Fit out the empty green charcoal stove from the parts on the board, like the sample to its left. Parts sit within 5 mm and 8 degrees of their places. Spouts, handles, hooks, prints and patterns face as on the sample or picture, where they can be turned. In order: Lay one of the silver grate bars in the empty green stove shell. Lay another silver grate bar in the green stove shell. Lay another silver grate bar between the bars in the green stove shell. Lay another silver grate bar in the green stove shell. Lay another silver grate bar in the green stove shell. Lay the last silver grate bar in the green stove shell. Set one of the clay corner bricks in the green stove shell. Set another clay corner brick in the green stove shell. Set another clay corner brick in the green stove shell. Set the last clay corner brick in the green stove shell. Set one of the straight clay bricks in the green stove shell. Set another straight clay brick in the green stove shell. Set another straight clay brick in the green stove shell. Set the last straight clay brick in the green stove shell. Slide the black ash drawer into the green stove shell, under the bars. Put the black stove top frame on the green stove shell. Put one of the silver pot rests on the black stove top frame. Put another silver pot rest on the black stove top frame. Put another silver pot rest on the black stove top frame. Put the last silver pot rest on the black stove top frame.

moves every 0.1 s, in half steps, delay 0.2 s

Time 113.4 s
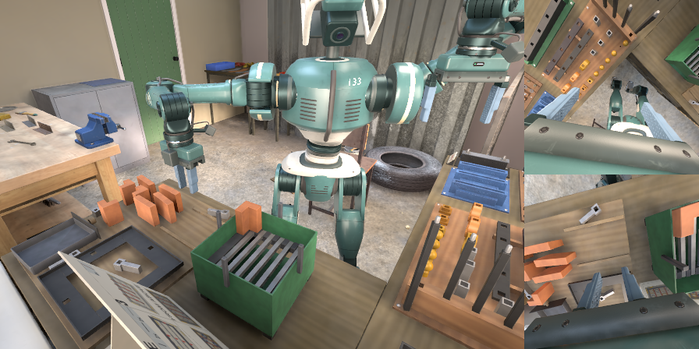C528 R446595407501600500579500439036e416548478 L598547393500600500401500515110e657495440

R399526537501504503500
R398526539499506502500
R400524540500506500500
R398526539500506500500
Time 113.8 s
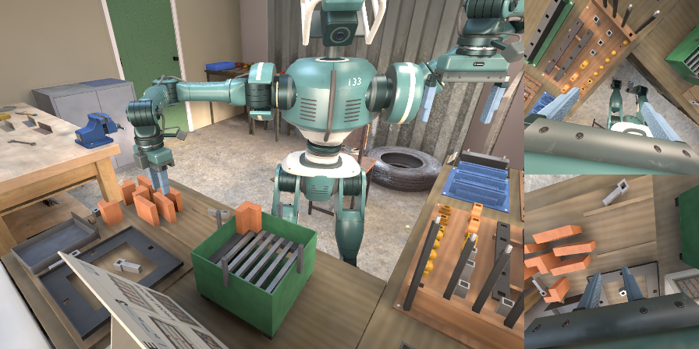C528 R422601416500600500577500436036e417549491 L598547393500600500401500515110e657495440

R398526539501506503500
R398526539501506503500e501504512
R401524538499506502500e500506504
R409524536e499504497
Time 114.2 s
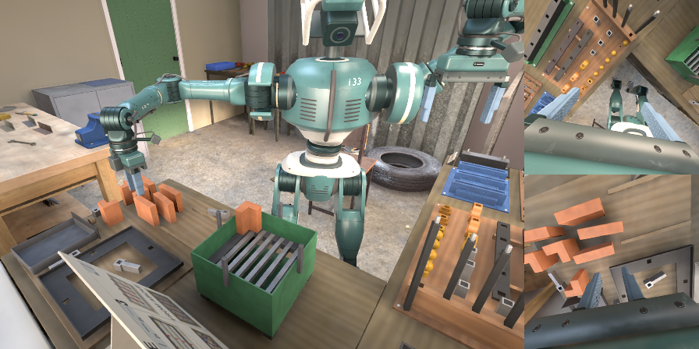C528 R401607425501600500574500433036e418548498 L598547393500600500401500515110e657495440

R421522530499504502500e495500491
R443524521e495500487
R463522513502502501500e498502490
R480518508502502501500
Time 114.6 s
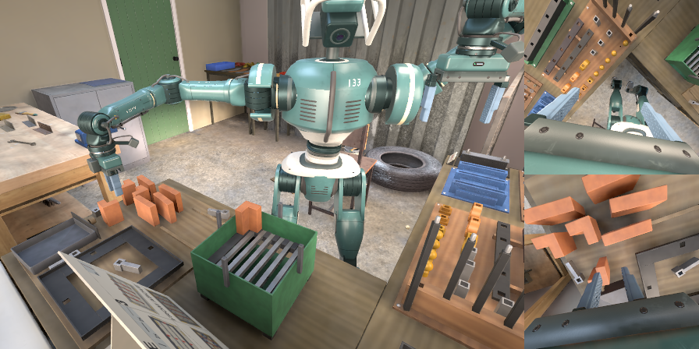C528 R381612433500600500572500430036e418549498 L598547393500600500401500515110e657495440

R494512504
R500506500
hold
hold
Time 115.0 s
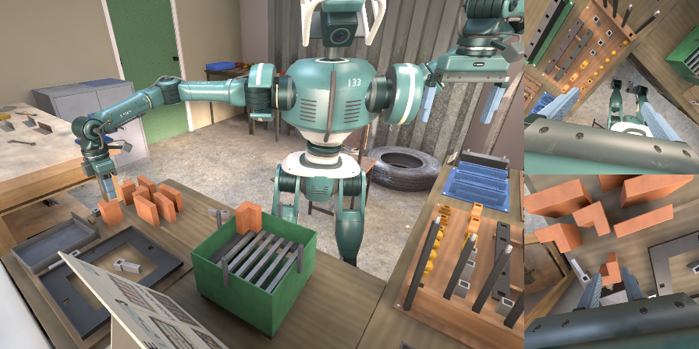C528 R376616435500600501571500429036e417549496 L598547393500600500401500515110e657495440

hold
hold
R503514499
R506530501498498499500
R506542501
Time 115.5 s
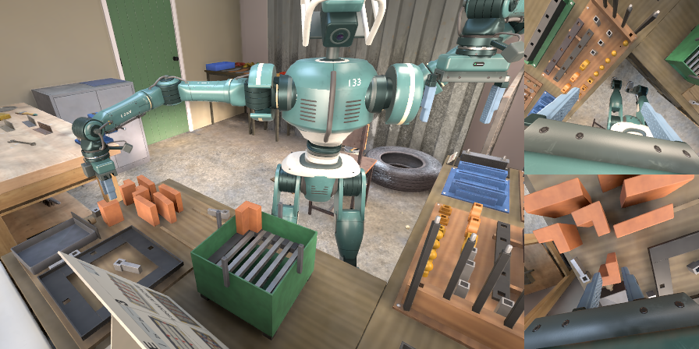C528 R376616435500600501571500429036e417549496 L598547393500600500401500515110e657495440

R501542503
R500532500
R500518500
hold
